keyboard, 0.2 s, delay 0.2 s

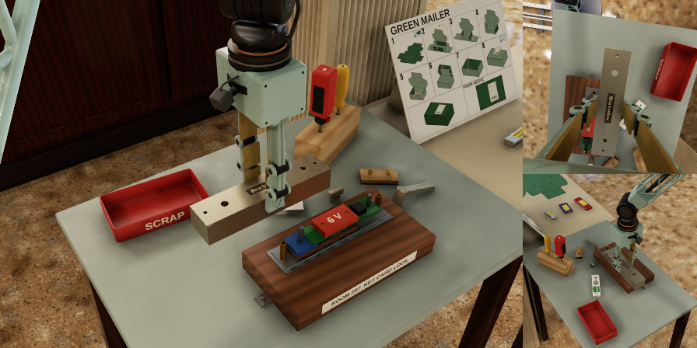R 2 603 712, 2 100 0, -56 1 83, 56. Base. Camera 778, 0 63 78, 100 0 0

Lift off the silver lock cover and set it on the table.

> a35 f27 s4 x7
